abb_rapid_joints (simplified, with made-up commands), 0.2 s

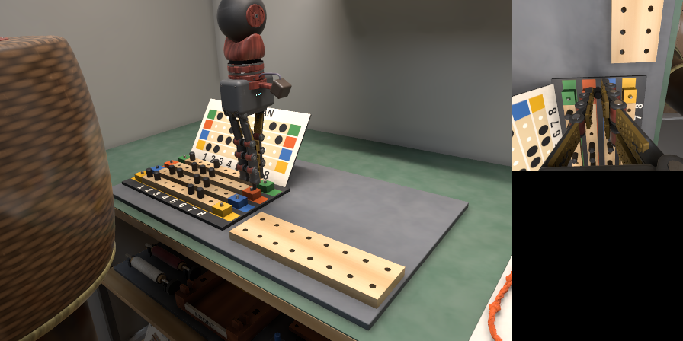R joints 34 30 42 100 -7 7 -102, 389 -247 92, -1 -1 -100, -97 26 1, 11. Torso joints 446. Camera -222 -579 386, 81 43 -39, 45 -89 -6
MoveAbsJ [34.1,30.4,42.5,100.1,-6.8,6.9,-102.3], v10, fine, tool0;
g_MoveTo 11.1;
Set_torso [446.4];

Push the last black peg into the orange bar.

MoveAbsJ [28.4,31.5,42.1,99.8,-2.9,6.6,-100.4], v300, fine, tool0;
g_MoveTo 0.1;
